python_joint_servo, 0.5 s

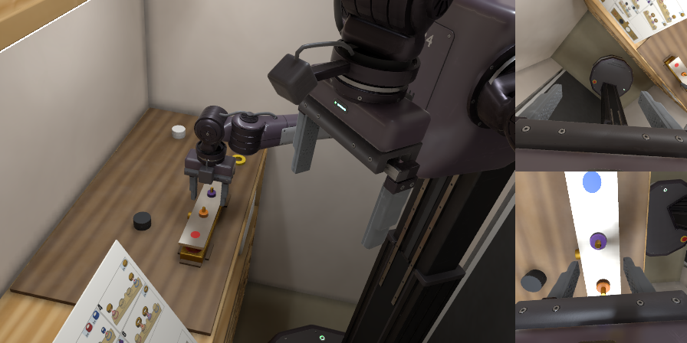R joints -18 2 -1 112 31 -94 89, 348 -266 97, 0 0 -100, -88 48 0, 62. L joints 166 47 -132 126 -83 48 164, 354 230 532, 0 0 -100, 19 -98 0, 110. Torso joints 936. Base. Camera 564 512 809, -31 -73 -61, -94 31 11
right.servo_j([-0.318, 0.039, -0.014, 1.947, 0.546, -1.636, 1.553])
right.gripper.move(0.062)
left.servo_j([2.896, 0.828, -2.305, 2.195, -1.443, 0.840, 2.861])
left.gripper.move(0.110)
torso.move(0.936)
base.move(0.000, 0.000, 0.000)

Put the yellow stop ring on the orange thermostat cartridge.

right.servo_j([-0.391, -0.106, 0.352, 2.035, 0.576, -1.647, 1.347])
left.servo_j([2.895, 0.827, -2.306, 2.193, -1.442, 0.840, 2.860])
